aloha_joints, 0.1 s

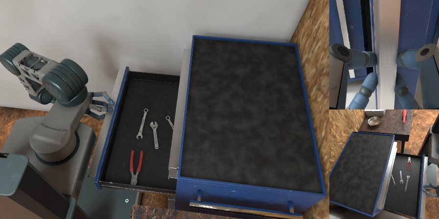R joints 9 -74 91 102 43 54 1, 370 -83 732, -1 -97 -24, 71 16 -69, 30, tips 0 -24 154, 25 0 156, 0 25 155, -24 0 154. Torso joints 590. Camera -330 -441 1819, 55 8 -83, 13 -99 -1
[0.157, -1.296, 1.585, 1.775, 0.758, 0.948, 0.022, 0.19, 0.000, -0.024, 0.154, 0.025, 0.000, 0.156, 0.000, 0.025, 0.155, -0.024, 0.000, 0.154, 0.590]

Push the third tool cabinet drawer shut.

[0.195, -1.315, 1.555, 1.824, 0.734, 0.900, 0.046, 0.09, 0.000, -0.004, 0.144, -0.010, 0.000, 0.133, 0.000, -0.009, 0.133, 0.008, 0.000, 0.134, 0.590]
